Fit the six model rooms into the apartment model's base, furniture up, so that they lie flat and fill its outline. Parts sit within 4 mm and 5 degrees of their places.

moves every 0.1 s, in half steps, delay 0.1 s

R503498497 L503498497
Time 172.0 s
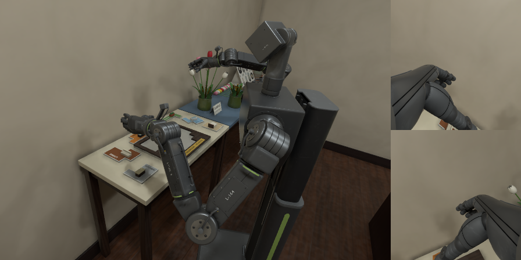C528 R504563546421553469460493591081t513490603i518589604m503590605r489590602l476588586e621559548 L455588437485524596599503515081t513510603i518411604m503411605r489410602l476412586e519635360

R503494497 L503496497
R503486497e500488500 L501488499e500488500
R501474499e500474500 L501474499e500474500
R501458499e500458500 L501458499e503458500
R503444497e499446501 L503444497e500446500
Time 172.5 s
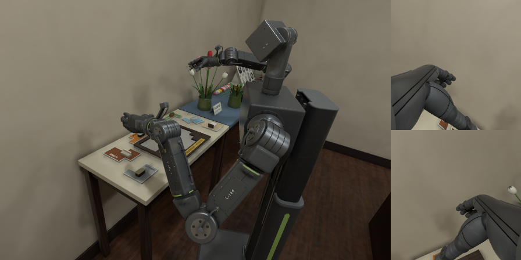C528 R504562546421553469460493591081t513490603i518589604m503590605r489590602l476588586e621558548 L455586437485525596599502515081t513510603i518411604m503411605r489410602l476412586e519633360

R503432497e499440501 L503432497e496438501
R503428497e497438503 L503428497e493436501
R503428497e497438503 L502430496e493436501
R501434499e499440501 L500434497e496440501
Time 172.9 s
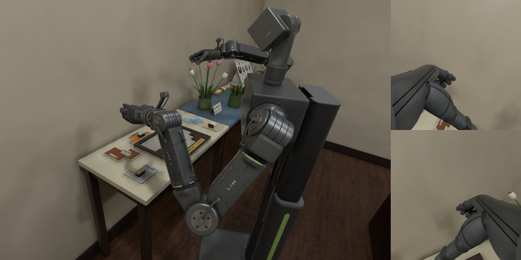C528 R504552546421553469460493591081t513490603i518589604m503590605r489590602l476588586e621549548 L455577437485525596599502515081t513510603i518411604m503411605r489410602l476412586e518624360

R501438499e499440501 L501438499e497442500
R503442497e500442500 L503442497e500444500
R503442497e500444500 L503444497e501444499
R502442496e500444500 L503444497e501444499
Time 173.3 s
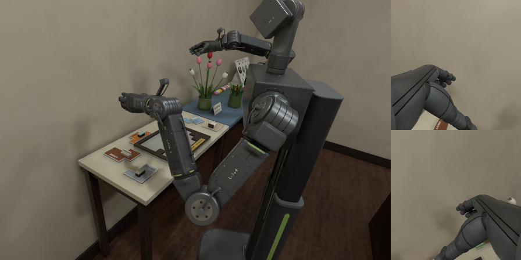C528 R504542546421553469460493591081t513490603i518589604m503590605r489590602l476588586e621539548 L455566437485524596599502515081t513510603i518411604m503411605r489410602l476412586e517614361

R502442496e499444501 L503444497e500444500
R502444496e500444500 L501444499e500446500
R503446497e500446500 L501444499e501446501
R503442497e500444500 L501442499e500444500
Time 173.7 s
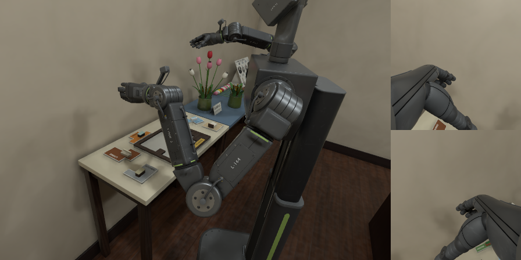C528 R504533546421553469460493591081t513490603i518589604m503590605r489590602l476588586e620530549 L455558437485525596599502515081t513510603i518411604m503411605r489410602l476412586e518605360

R503442497e500444500 L503442497e500444500
R503444497e500444500 L503444497e501446499
R503448497e500446500 L503448497e504446499
R503454497e501446499 L503456497e511450498
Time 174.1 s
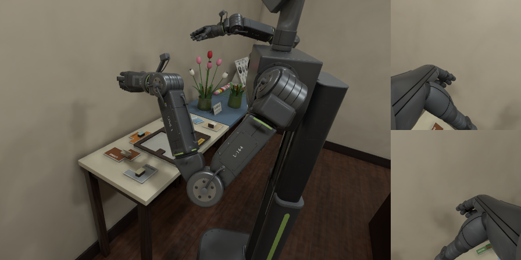C528 R504524546421553469460493591081t513490603i518589604m503590605r489590602l476588586e621522549 L455549437485525596599502515081t513510603i518411604m503411605r489410602l476412586e517597361

R503466497e501458499 L503468497e511460498
R503480497e501474499 L503480497
hold
hold
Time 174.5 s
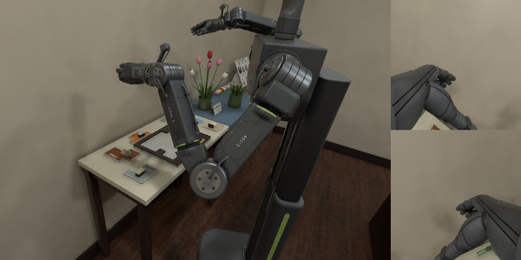C528 R504518545421553469460493591081t513490603i518589604m503590605r489590602l476588586e621514548 L455543437485524596599502515081t513510603i518411604m503411605r489410602l476412586e519590360

hold
hold
hold
L502500496
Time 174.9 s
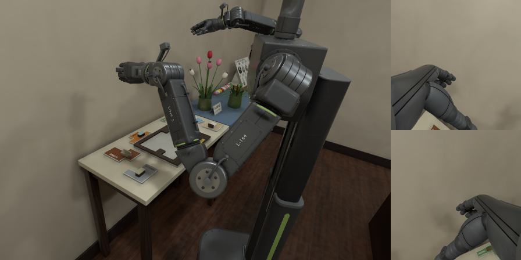C528 R504518546421553469460493591081t513490603i518589604m503590605r489590602l476588586e621514548 L455543437485525596599502515081t513510603i518411604m503411605r489410602l476412586e519590360

L502508493497500503500
L500520492491502505500
L499542484481504509500
L498566477470508515500
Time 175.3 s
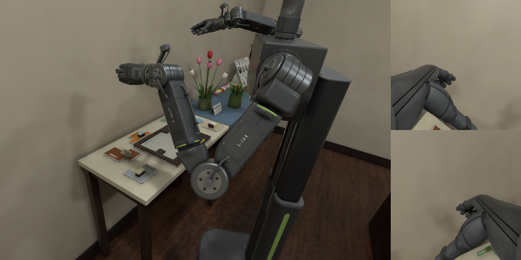C528 R504518546421553469460493591081t513490603i518589604m503590605r489590602l476588586e621514548 L455545436485527595599504515081t513510603i518411604m503411605r489410602l476412586e519590359

L500592467458510520500
L503612459450514522500
L507624452444516525500
L512630448443518526500
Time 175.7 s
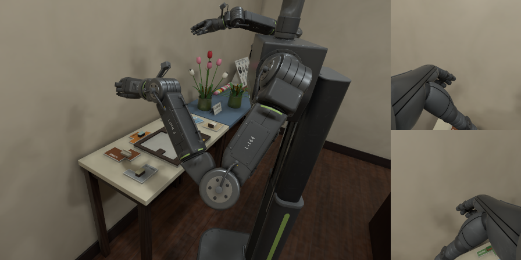C528 R504518545421553469460493591081t513490603i518589604m503590605r489590602l476588586e621514548 L455560431486546588598518507081t513510603i518411604m503411605r489410602l476412586e525588350

L517632445443520526500
R501498499 L520630443443522526500
L527628439443524526500
L532626434443526526500
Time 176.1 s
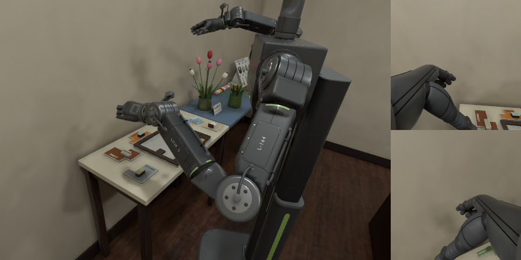C528 R504518545421553469460493591081t513490603i518589604m503590605r489590602l476588586e621514548 L457582422486569571594531488081t513510603i518411604m503411605r489410602l476412586e533583337

L536624430444528525500
L540622429444530525500
L543618426444530525500
L548616425444532525500
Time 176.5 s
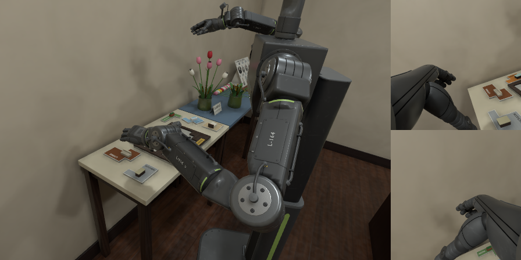C528 R504518545421553469460493591081t513490603i518589604m503590605r489590602l476588586e621514548 L462602411483586549585537463081t513510603i518411604m503411605r489410602l476412586e539575326

L552612421445532524500
L556608420444534522500
L561602418446536521500
L563596419446536521500
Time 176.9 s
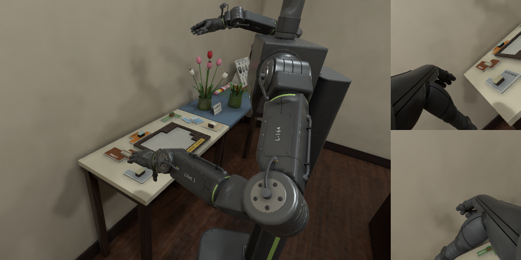C528 R504518545421553469460493591081t513490603i518589604m503590605r489590602l476588586e621514548 L470621398478594525571533438081t513510603i518411604m503411605r489410602l476412586e543567319

L559582423451534518500
L552568432458532517500
L541550450470524512500
L528534466480516508500
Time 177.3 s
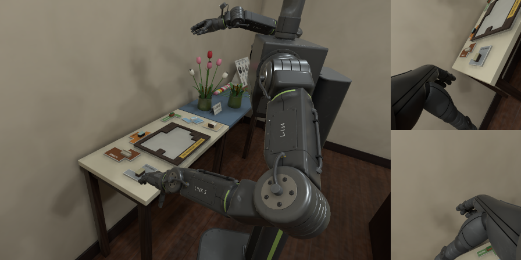C528 R504518545421553469460493591081t513490603i518589604m503590605r489590602l476588586e621514548 L478634385470595505555522419081t513510603i518411604m503411605r489410602l476412586e546561316

L518518481487510504500
hold
hold
hold
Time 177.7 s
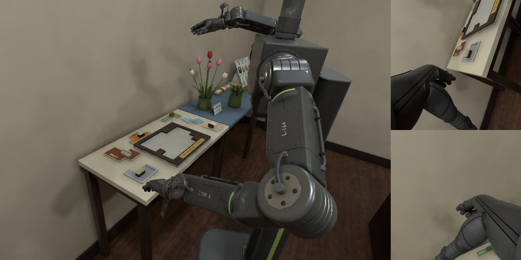C528 R504518545421553469460493591081t513490603i518589604m503590605r489590602l476588586e621514548 L481637382467594500549517415081t513510603i518411604m503411605r489410602l476412586e548560315

hold
R500500497
R496506490496496498500
R485516475487490495500e483494511
R470530454476480489500e467486520
R457546431462472483500e448480529
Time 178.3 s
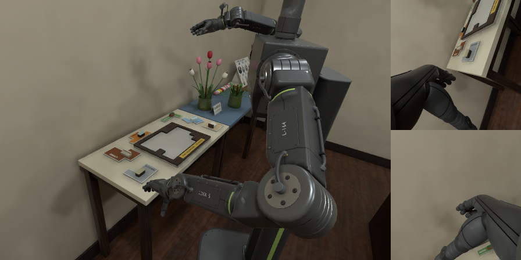C528 R503519544422553467458495591081t513490603i518589604m503590605r489590602l476588586e620514549 L481637382467595500549517415081t513510603i518411604m503411605r489410602l476412586e547560315

R448558409450464479500e431482537
R444568388434460474500e414486543
R443572369417456471500e397500548
R446574358401458467500e388518550
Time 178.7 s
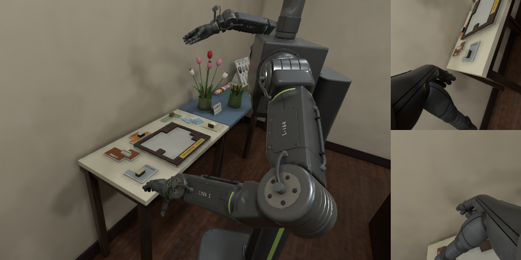C528 R496527530435549442444521580081t513490603i518589604m503590605r489590602l476588586e610511554 L481637382467595500549517415081t513510603i518411604m503411605r489410602l476412586e547560315

R449568356385464462500e378540549
R451562363370476458500e378562543
R446548381354490453500e383594533
R431534414337512450500
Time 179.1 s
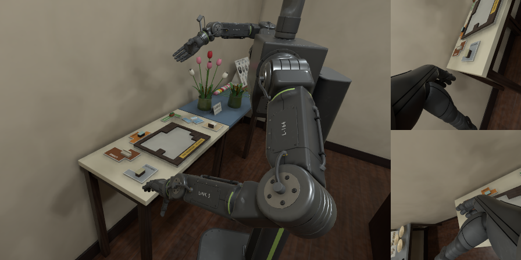C528 R488537507457515411440569540081t513490603i518589604m503590605r489590602l476588586e591515562 L481637382467595500549517415081t513510603i518411604m503411605r489410602l476412586e547560315

R412524462324538444500e416646507
R396536518314562430500e439662491
R393576570313580415500
R409636607316588398500
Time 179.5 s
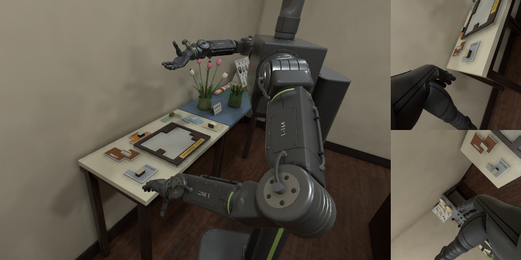C528 R474540497442451435464587467081t513490603i518589604m503590605r489590602l476588586e576536565 L481637382467595500549517415081t513510603i518411604m503411605r489410602l476412586e548560315

R444702621324590385500e523668443
R491756610334588379500e546656429
R541788582344582375500e565642420
R586794545357574377500e576622412
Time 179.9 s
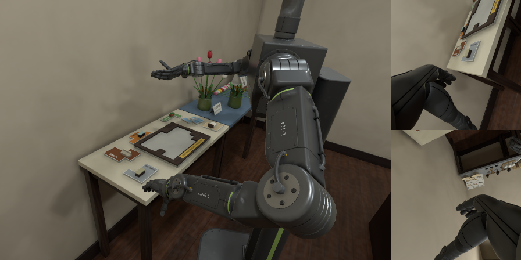C528 R460566518405476519472540413081t513490603i518589604m503590605r489590602l476588586e577562557 L481637382468595500549517415081t513510603i518411604m503411605r489410602l476412586e548560315

R620774508368564383500e582600412
R639738479382556394500e583580413
R644696458395546406500e579560420
R635652450412538421500e570544429
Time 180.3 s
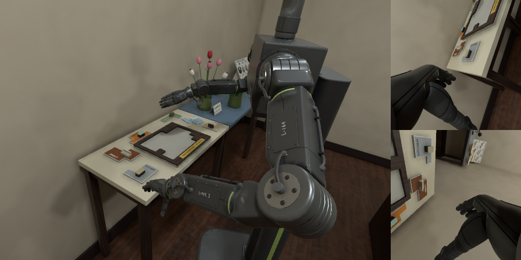C528 R476613523429558539449496414081t513490603i518589604m503590605r489590602l476588586e590580544 L481637382468595500549517415081t513510603i518411604m503411605r489410602l476412586e548560315

R616610451428528438500e557530441
R588572462448520456500e542518457
R556542475467512473500
R529518487483506485500
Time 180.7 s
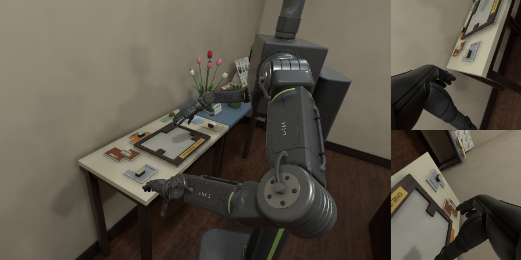C528 R496635515463591515431484429081t513490603i518589604m503590605r489590602l476588586e600586534 L481637382468595500549517415081t513510603i518411604m503411605r489410602l476412586e547560315

hold
hold
hold
hold
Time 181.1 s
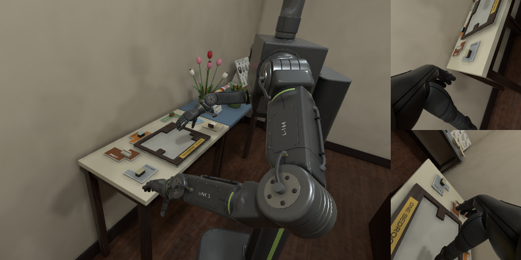C528 R500638513469595509428483433081t513490603i518589604m503590605r489590602l476588586e601586533 L481637382468595500549517415081t513510603i518411604m503411605r489410602l476412586e547560315

hold
hold
hold
R503498500
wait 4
Lr500503501
Li501500500m501500500r500520500l501510505
Li502500500r501549484l504536503
Lm502500500r502551463l506553484
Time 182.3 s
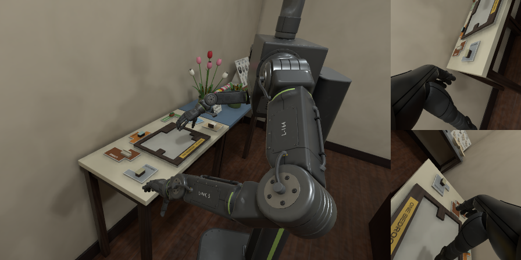C528 R500637513469595510428483433081t513490603i518589604m503590605r489590602l476588586e601586533 L481637382468595500549517415081t513510603i518411604m503411605r489415603l477414587e547560315

Lr502534457l505544462
Lr501511471l502520462
Ll501503480
Ll500498494
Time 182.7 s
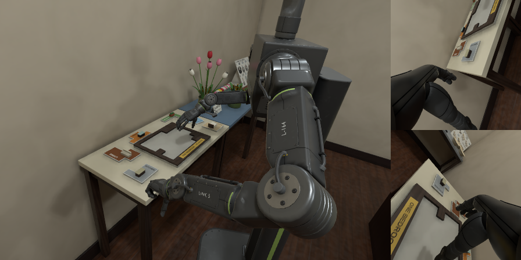C528 R500637513469595510428483433081t513490603i518589604m503590605r489590602l476588586e601586533 L481637382467595500549517415081t513510603i520411604m505411605r491466562l482468558e547560315

Lr500500498l500499497
Rr500497501
Ri501500500m501500500r500480500l501490505
Ri502500500r501451484l504464503 Lr500500498
Rm502500500r502449462l506447484
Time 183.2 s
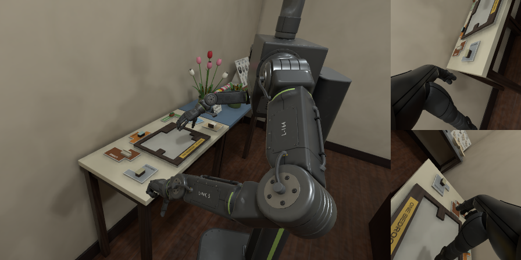C528 R500637513469595510428483433081t513490603i518589604m504590605r489578603l477583588e601586533 L481637382468595500549517415081t513511603i520411604m505411605r491467558l482467550e547560315

Rr502467455l505456462
Rr501490468l502480464 Lr500500499
Rl500498479
Rl500501492
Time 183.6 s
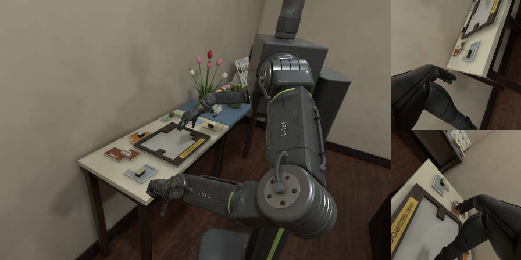C528 R500637513469595510428483433081t513489603i520589604m505590605r491534558l482532555e601586533 L481637382467595500549517415081t513511603i520411604m505411605r491467556l482467550e547560315

Rr500500499 B501499499
Rl501500498 B506494493
R501500501 B513486484
B522476474
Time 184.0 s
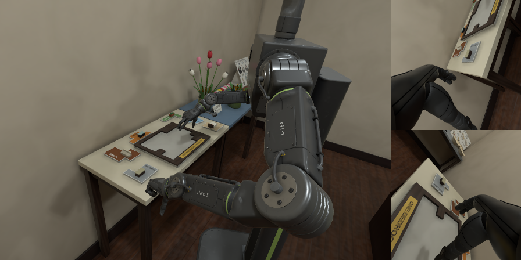C528 R500637515469594510427483433081t513489603i520589604m505590605r491534556l482533550e601586534 L480637384467594501548517414081t513511603i520411604m505411605r491467556l482467550e546560316

B530468464
B537460456
B541454450
B543451447
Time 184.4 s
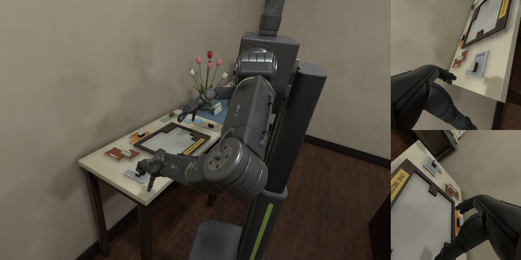C528 R499637540470594513421483442081t513489603i520589604m505590605r491534556l482533550e601586546 L464637412468595504539517409081t513511603i520411604m505411605r491467556l482467550e526560334

B544449445
B545450445
B543452447
B539457452
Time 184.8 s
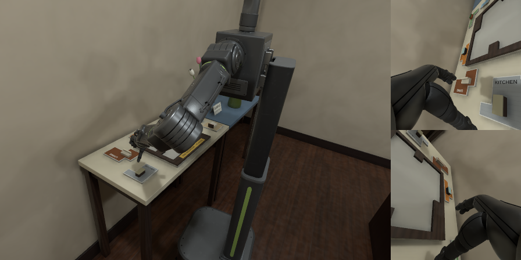C528 R502638576473595518412483455081t513489603i520589604m505590605r491534556l482533550e604586565 L448637455469595509524517404081t513511603i520411604m505411605r491467556l482467550e497560368

B534462459
B527470467
B519479477
B511489487
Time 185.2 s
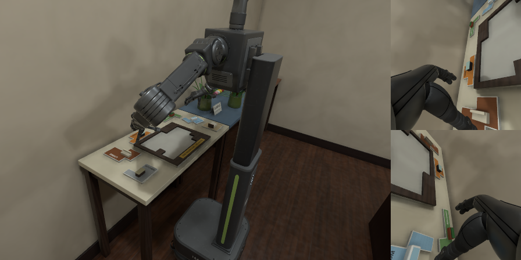C528 R508638602475595520408483465081t513489603i520589604m505590605r491534556l482533550e609586580 L440637487470595512513516402081t513511603i520411604m505411605r491467556l482467550e478559397

hold
hold
hold
hold
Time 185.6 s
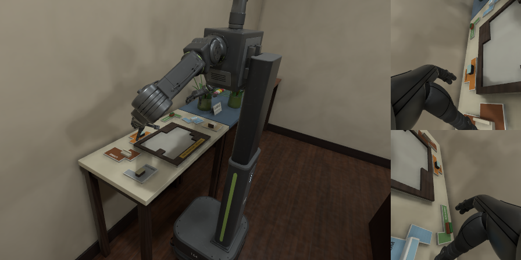C528 R509637603475595521407483466081t513489603i520589604m505590605r491534556l482533550e610586582 L440637490470595513512517402081t513511603i520411604m505411605r491467556l482467550e475559403

hold
hold
hold
hold
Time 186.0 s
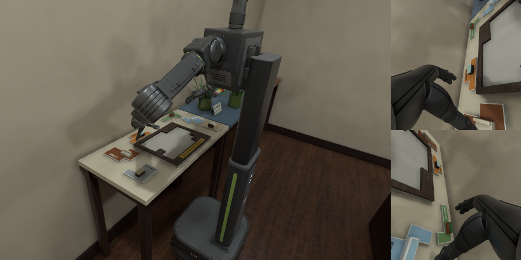C528 R509638604475595521407483466081t513489603i520589604m505590605r491534556l482533550e610586582 L440637491470595512512517402081t513511603i520411604m505411605r491467556l482467550e475560403

hold
E508499
E532498
E566496
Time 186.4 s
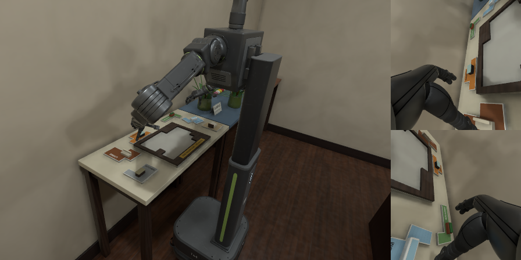C528 R509637604475595521407483466081t513489603i520589604m505590605r491534556l482533550e610586582 L440637490470595512512517402081t513511603i520411604m505411605r491467556l482467550e475560403

E597494
E615492
E612492
E590494
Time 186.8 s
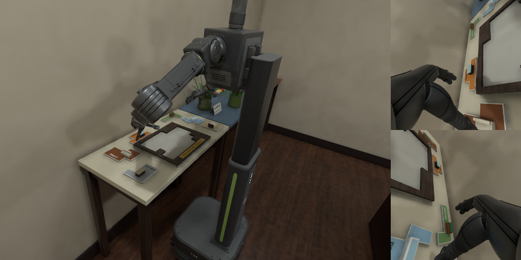C528 R509638604475595521407483466081t513489603i520589604m505590605r491534556l482533550e610586582 L440637490470595512512517402081t513511603i520411604m505411605r491467556l482467550e475560403

hold
hold
hold
hold
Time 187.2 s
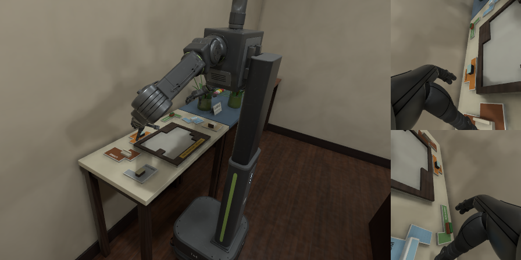C528 R509637604475595521407483466081t513489603i520589604m505590605r491534556l482533550e610586582 L440637490470595512512517402081t513511603i520411604m505411605r491467556l482467550e475560403

hold
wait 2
L500504512499494498500t500496501i500507501m500504500
L496512530498484497500t500491501i500512501m500509500
L490526560498468492500t500489501i500514501m500512500
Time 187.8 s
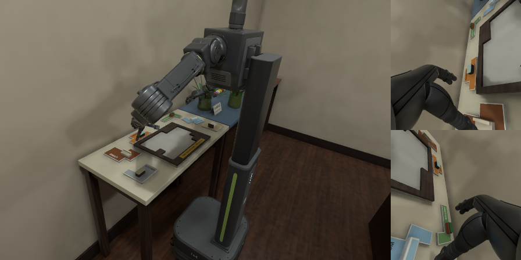C528 R509637604475595521407483466081t513489603i520589604m505590605r491534556l482533550e610586582 L440638491470595512513516402081t513509604i520415605m505413605r491467556l482467550e475560403

L484540589497452490500t500487500i500512500m500512500
L480552615500438488500t500489500i500504500m500511500
L477558630501428490500t500495500i500504500m500505500
L475560640495422491500t500498500i501500500m500501500
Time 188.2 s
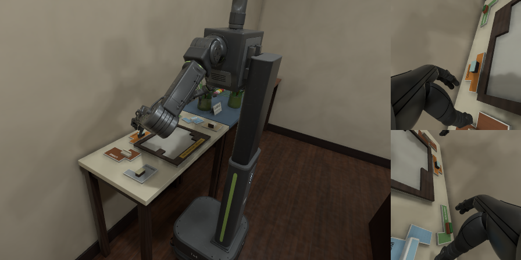C528 R509637604475595521407483466081t513489603i520589604m505590605r491534556l482533550e610586582 L437644505474596504538514409054t513494604i520428606m505427605r491467556l482467550e480578413

L476562642487420493500t500494500i500503500m500501500r500499499
L478560641476422495500t500498500i500501500m500502500e545590740
L482554632471428498500t500494500i500503500m500504500e511544732
L488540605473442501500t500501500i500501500m500502500e491512688
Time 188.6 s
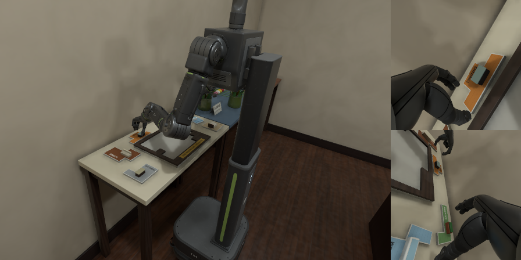C528 R509638604475595521407483466081t513489603i520589604m505590605r491534556l482533550e610586582 L432655526480597487573506432049t513490605i520430606m505429605r491466555l482467550e491600444

L491524574480458505500i500500499
L495512540i500499500
L498504517
hold
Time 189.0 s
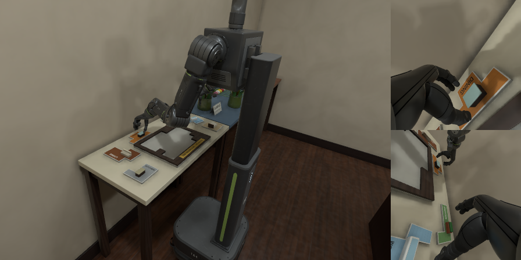C528 R509638604475595521407483466081t513489603i520589604m505590605r491534556l482533550e610586582 L431660538484595472587500450048t513491605i520430605m505430605r491466555l482467550e490602470

hold
hold
hold
L501508497t500495500i500505500m500505500
L501518497
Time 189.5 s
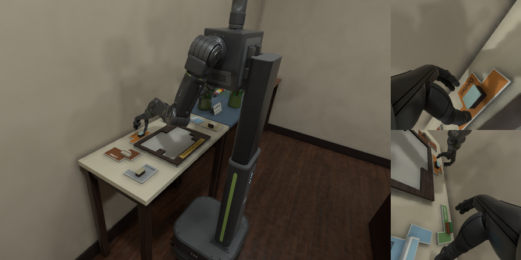C528 R509638604475595521407483466081t513489603i520589604m505590605r491534556l482533550e610586582 L431660538484595472587500451049t513491605i520430606m505430605r491466555l482467550e490601472

L501530497t500495500m500505500
L501536497t500496500i500505500m500505500
L499534498t500496500i500506500m500505500
L501526497t500496500m500505500
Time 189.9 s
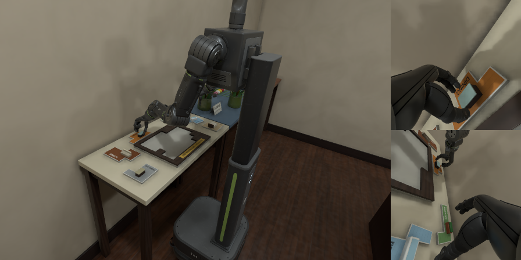C528 R509638604475595521407483466081t513489603i520589604m505590605r491534556l482533550e610586582 L431664538484595472587500451038t513486605i520435606m505436605r491466555l482467550e490601473

L501516497t500496500i500506500m500505500
L501508497t500496500i500506500m500505500
Lt500496500i500506500m500505500
Lt500495500i500506500m500505500
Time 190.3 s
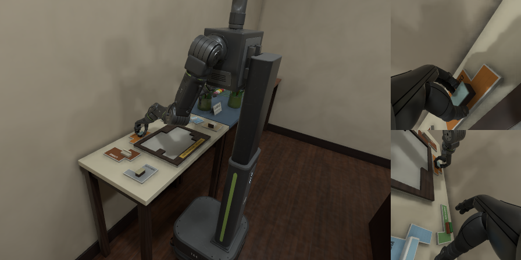C528 R509638604475595521407483466081t513489603i520589604m505590605r491534556l482533550e610586582 L431667538484594472587500451027t513482605i520443606m505442605r491466555l482467550e490601474

Lt500495500i500506500m500505500
L501500497t500499500i500502500m500501500
Lt500492498i499504498m500503498l500500499
Lt501485496i499507497m500506497r500500497l500500498
Lt501481494i498509496m499508496l501500498
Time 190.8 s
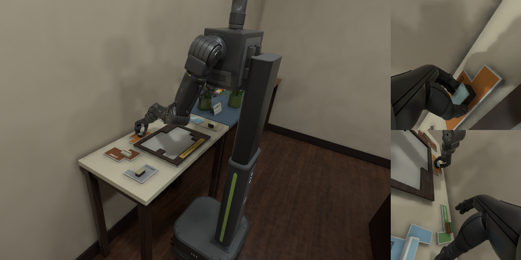C528 R509638604475595521407483466081t513489603i520589604m505590605r491534556l482533550e610586582 L431667538484595472587500451021t513479605i520446606m505446605r491466555l482467550e490601474

Ll501500498
Lt502481494i498510497m499509497r500500498l501499498
Lr500500498
Lr500500498l500500498
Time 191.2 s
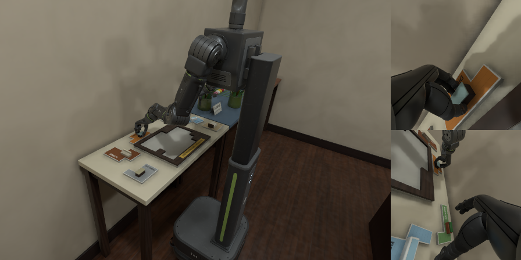C528 R509638604475595521407483466081t513489603i520589604m505590605r491534556l482533550e610586582 L431668538484595472587500451019t513478604i519446605m505446605r491466552l482466547e490601474

hold
L501498497r500500498l500500498
hold
hold
R493502499500504500500t500503501i500494501m500497500 L501478497i499511497r500499498l500499498
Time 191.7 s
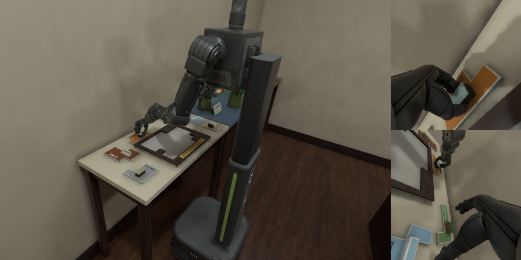C528 R509638604475595521407483466081t513489603i520589604m505590605r491534556l482533550e610586582 L431667538484595472587500451019t513478604i519446605m505446605r492466549l482466545e490601474

R485506502499510498500t500508501i500489501m500492500 L503458496
R468516509498520497500t500512501i500486501m500488500 L503428496501500497500
R454524512498530497500t500512500i500488500m500488500 L504414495500504496500
R436532517497540499500t500511500i500489500m500488500 L511422496501514493500
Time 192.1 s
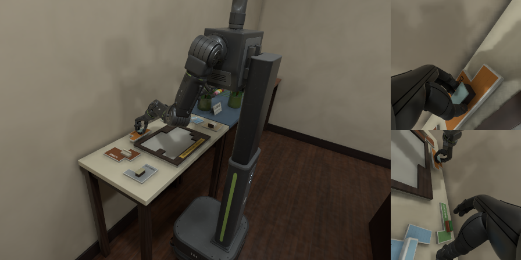C528 R506639605477595522405484472067t513499605i520576606m505580605r491534556l482533550e607588581 L431661538484595472587500451019t513478604i520447606m505446605r492465548l482465543e490602472

R427538521497546502500t500510500i500496500m500489500 L522444494500528488500t501482494r500499499
R420540522496550505500i500496500m500495500 L536468491502546483500
R419542523495550507500t500502500i500499500m500499500 L547486490502562478500e474492430
R418542521497552504500t500506500i500496500m500498500r500500499l500500499e385544429 L558494488504574475500
